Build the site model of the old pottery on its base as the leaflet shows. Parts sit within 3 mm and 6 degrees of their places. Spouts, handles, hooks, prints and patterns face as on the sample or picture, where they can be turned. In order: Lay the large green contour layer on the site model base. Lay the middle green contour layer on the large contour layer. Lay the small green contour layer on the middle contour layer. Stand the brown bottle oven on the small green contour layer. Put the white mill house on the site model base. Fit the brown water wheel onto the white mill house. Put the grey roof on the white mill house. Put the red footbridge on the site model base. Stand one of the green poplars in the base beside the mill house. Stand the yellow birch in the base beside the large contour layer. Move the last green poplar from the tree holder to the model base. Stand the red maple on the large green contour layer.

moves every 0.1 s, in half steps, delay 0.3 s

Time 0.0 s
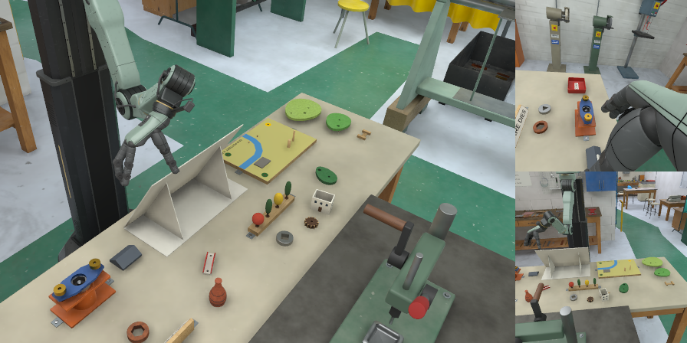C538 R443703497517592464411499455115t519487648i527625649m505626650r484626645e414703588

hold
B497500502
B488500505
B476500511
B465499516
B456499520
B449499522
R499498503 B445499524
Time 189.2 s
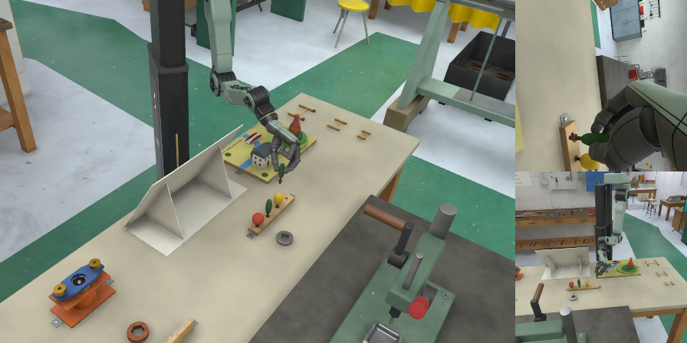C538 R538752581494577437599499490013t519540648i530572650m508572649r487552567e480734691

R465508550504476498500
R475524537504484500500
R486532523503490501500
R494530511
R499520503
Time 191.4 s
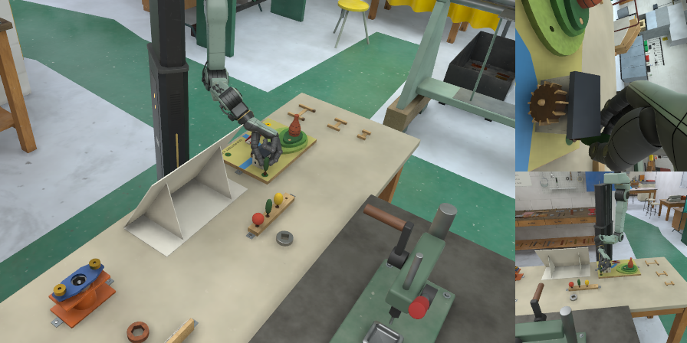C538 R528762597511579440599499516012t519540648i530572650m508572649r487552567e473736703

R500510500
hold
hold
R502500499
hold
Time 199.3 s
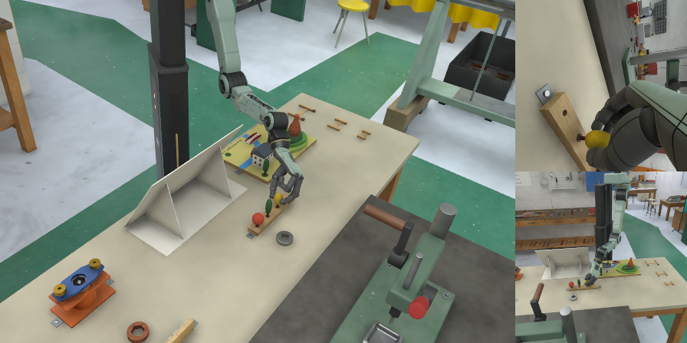C538 R539766553463577447582500443025t520533649i531577650m508577650r487549579e493726673

Rt502520494i498489497m499490496r500500497
Rr500500497
Rr500501497
hold
R500496500r500501497
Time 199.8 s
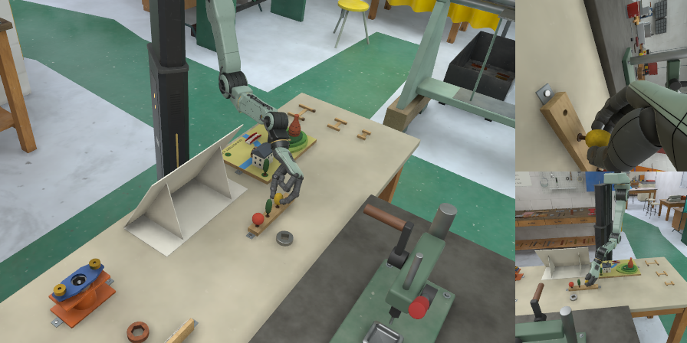C538 R539766553463577447582500443022t519535648i531576650m508576650r487549573e493726673

R500486500
R501472502r500501497
R502460510499496498500
R504454524499492498500
R505464552497484497500r500501499
R509472577494476496500
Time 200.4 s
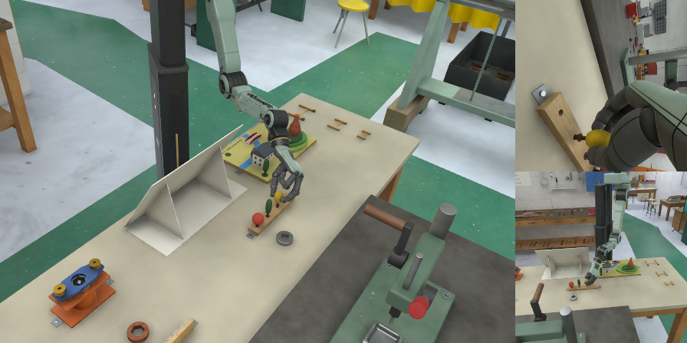C538 R539762553464577447582500443022t519535648i531576650m507576650r487550568e492726673

R511478596494470496500
R511476604494466496500
R507478606497466497500
R506478604501466497500
R504478605503466497500
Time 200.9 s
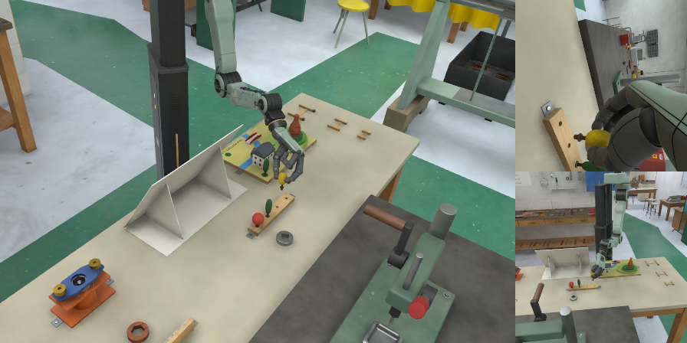C538 R542752571478575437592495462022t519535648i531576650m507576650r487552567e484733690

R502478606503464497500
R498480606504464498500
R495484605504464498500
R494490605504464498500
R492496606504464498500
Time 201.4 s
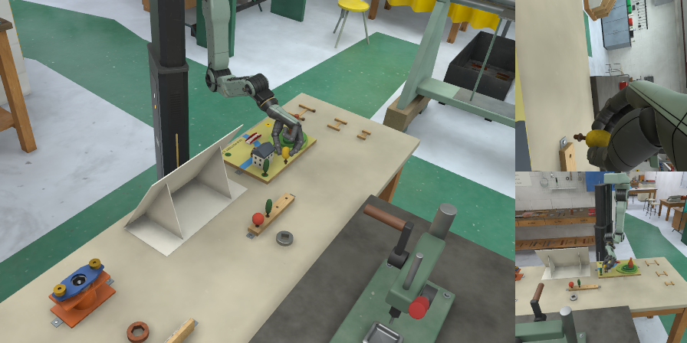C538 R544746600502575433599492494022t519535648i531576650m507576650r487552567e474737707

R487504606503462501500
R483508606503462501500
R480514605503462501500
R478518604503462501500
R477520602503464503500
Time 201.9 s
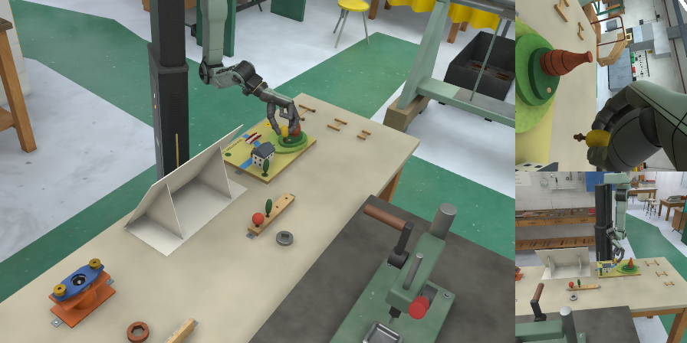C538 R543744630525575439595491528022t519535648i531576650m507576650r487552567e466736724

R475520603502464504500
R475522603500462504500
R477522602498462505500
R475522598496464506500
R477522593495466504500
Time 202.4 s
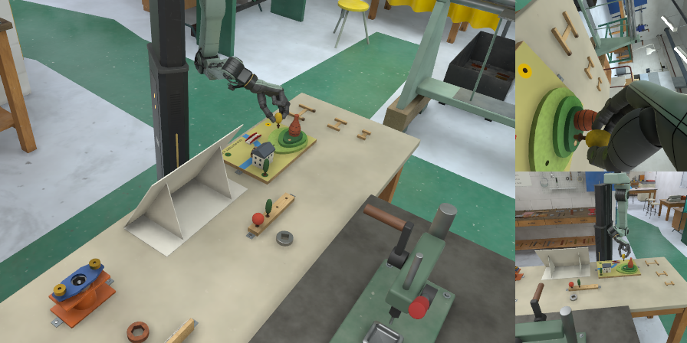C538 R537748659543576451580493559022t519535648i531576650m507576650r487552567e459732742

R482532573495474504500
R487542549497482503500
R493540525499490503500
R498532510
R499518503
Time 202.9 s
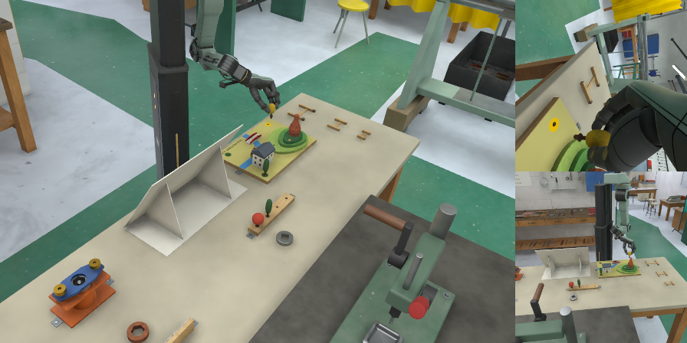C538 R532755683553575461560500580022t519535648i531576650m507576650r487552567e452726756

hold
Rt501520495
hold
hold
R499504498501500502500
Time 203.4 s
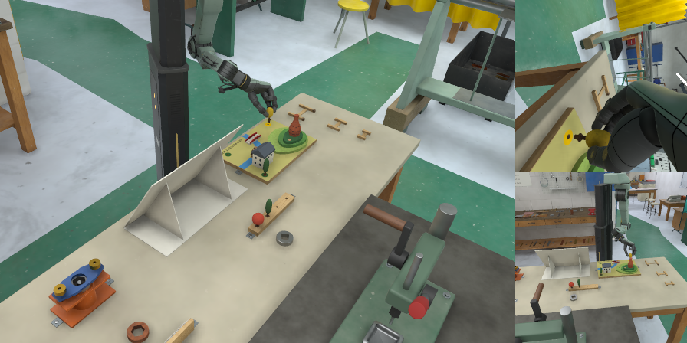C538 R531761685553576462558500582022t519535648i531576650m507576650r487552567e451725757

R499508498502500504500
R499510498
R499510498501500502500
R500510500
R500510500
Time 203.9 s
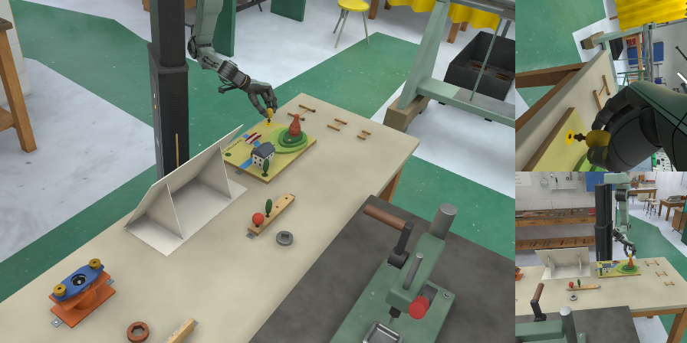C538 R531762685552577463557500582022t519535649i530576650m507576650r487552567e451726756

R500510500
R500510500
R500512500
R500514500
R500512500
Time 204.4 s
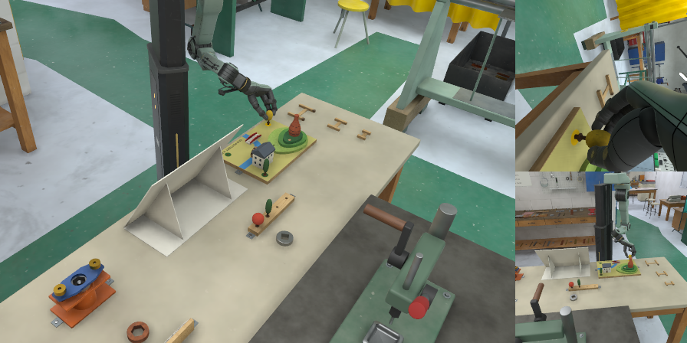C538 R531765685552577463558501582022t518535649i530576650m507576650r487552567e451726756

R500510500
R500508500
hold
hold
R502500499500500500500
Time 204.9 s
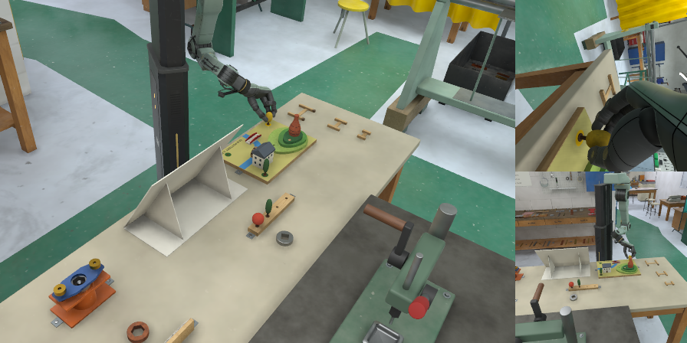C538 R531767685552577463558500582022t518535649i530576650m507576650r487552567e451726756

hold
hold
Rt503520494
R500500500
hold
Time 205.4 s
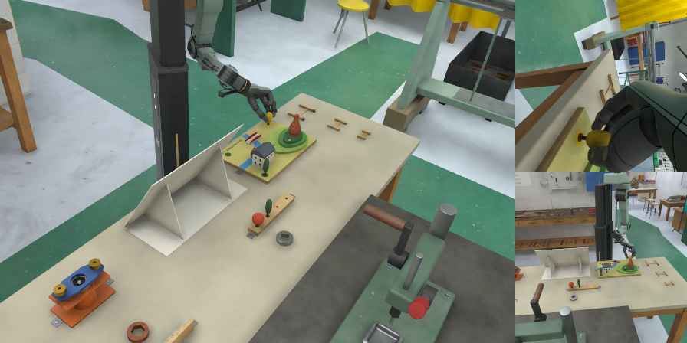C538 R531767685552577463558501582022t518535649i531576650m507576650r487552567e451726756

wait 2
Rm501491497
Rt501509498i499495499m500496499
Rt500499500i500501500m499500500
Rm499500500
Ri500501500m500501500
Rt500500499i500501500
Rt500499500i500502500m500502500
Rt500495500i500506500m500505500r500499501
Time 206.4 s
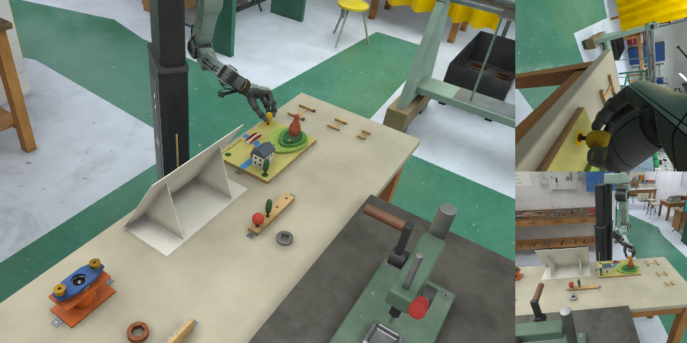C538 R531767685552577463558501582026t518532649i531578650m507578650r487552567e451726756

Rt501492500i500508500m501509499r500498506
Rt501492500i500508500m501508500
Rt501496500r500499507
Rr500499506
Rr500499505
Rr500499503
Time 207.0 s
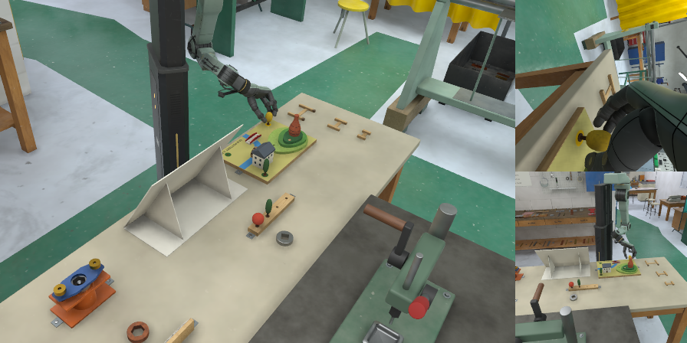C538 R531767685552577463558500582044t519524649i531587650m508587650r487549574e451726756

Rr500500502
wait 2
R498494501
R493484505
R489468505
R487454501500504500500
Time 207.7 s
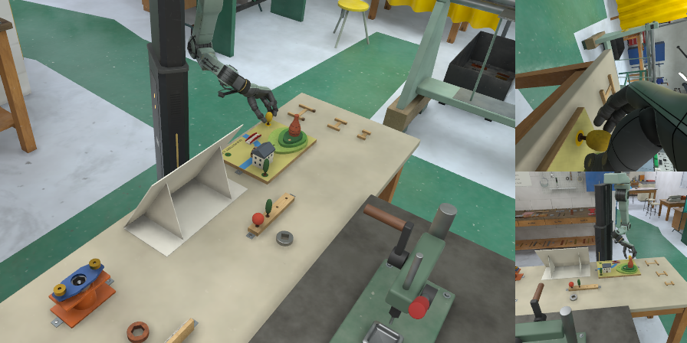C538 R531766685552577463558501582045t519524649i531588650m508588650r487549580e451726756

R490454487500510500500
R498464466500518500500
R506472443500526500500
R507474427499532498500
R509476420498536496500
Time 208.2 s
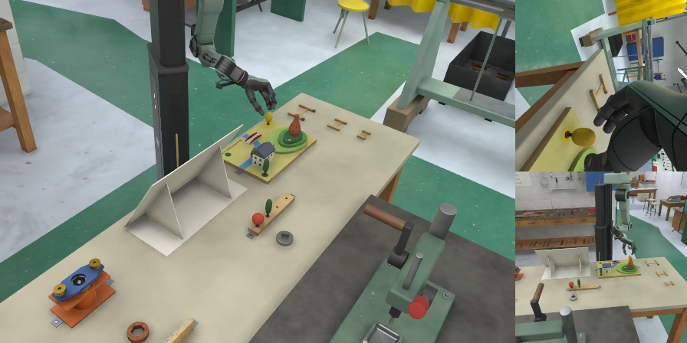C538 R528756682549577459564500577045t519524649i531588650m508588650r487549580e454726758

R509478415499538498500
R509478411499538498500
R509478406497538499500
R510482404497538499500
R511484401500538500500
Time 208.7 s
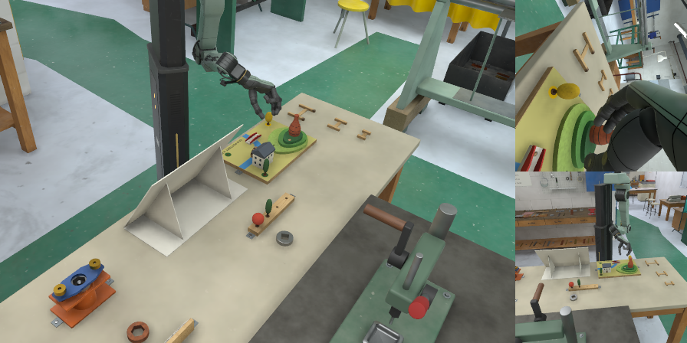C538 R530749659534576445585499552045t519524649i531588650m508588650r487549580e458731747

R510484398500538500500
R509486396498538501500
R508488394498538501500
R510490393500538500500
R510492393500538500500
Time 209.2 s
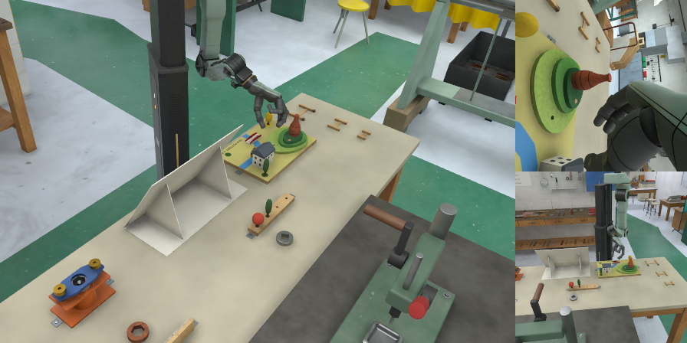C538 R532745631512577437598499518045t519524649i531588650m508588650r487549580e464736728

R508496394498538501500
R507500392498538501500
R509504391498538501500
R509506391498538501500
R509508391497536499500
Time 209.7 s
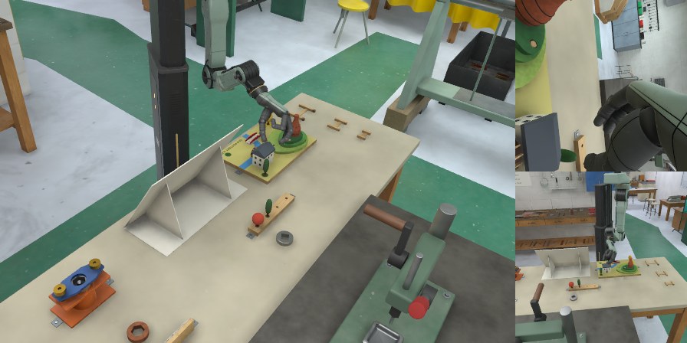C538 R533743601489577437598500482045t519524649i531588650m508588650r487549580e475737706

R510510393497536499500
R508512394498536501500
R507512392498538501500
R507512392500538500500
R508510403500532500500
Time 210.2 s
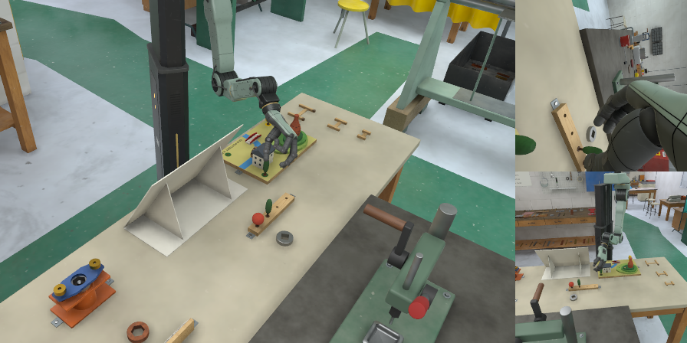C538 R534745571467577445586499449045t519524649i531588650m508588650r487549580e487731684

R507510416499528503500
R505508437499522503500
R504506459498514501500
R502504480498506501500
hold
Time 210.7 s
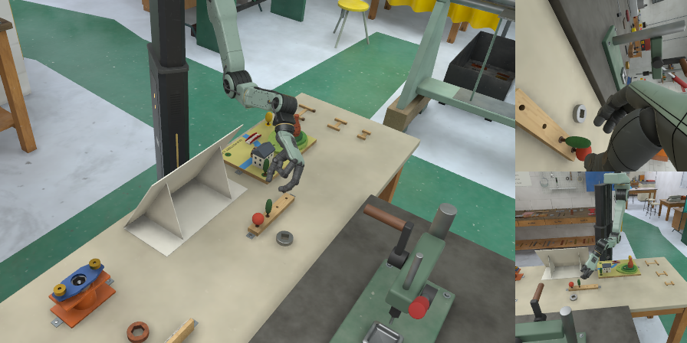C538 R535748547452577458566501425045t519524649i531588650m508588650r487549580e499720664

R500500500500500500500
hold
Rt500501500i500499500m500499500
R498508501t500504500i500495500m500496500
R498518501t500505500m500495500
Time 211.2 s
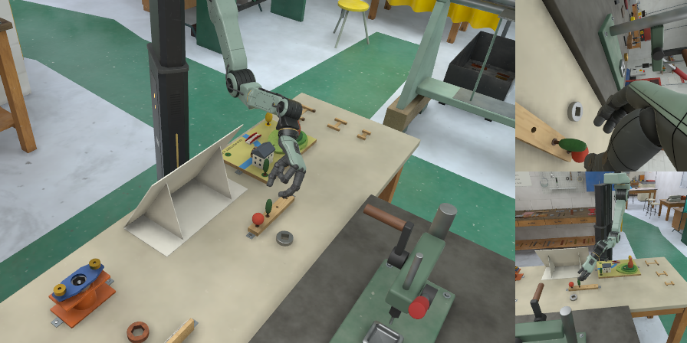C538 R535748544450576459564501423045t519524649i531588650m508588650r487549580e500718662

R495532498t501506499i500497499m500497499r500500499
R491546495499500498500t500501500i500499500m500499500r500500501
R487548490t500501500i500498500m500499500r500500501
R481542486t500507499i500495499m500496499r500500498
R480530485t500501500i500499500m500499500r500500499
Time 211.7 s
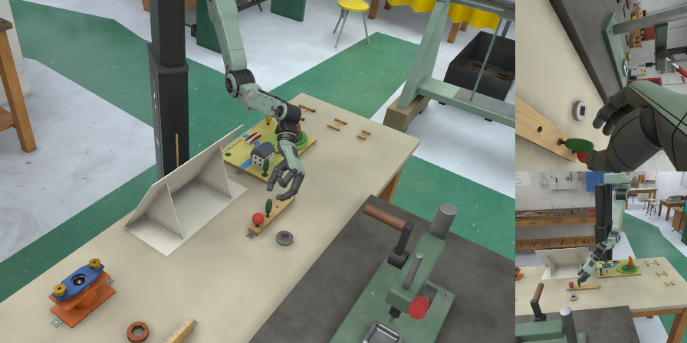C538 R534755543450577459564500423034t520530648i531583650m508583650r487549579e499718662

R486522489t500499500i500502500m500501500
R493512494r500500501
hold
hold
hold
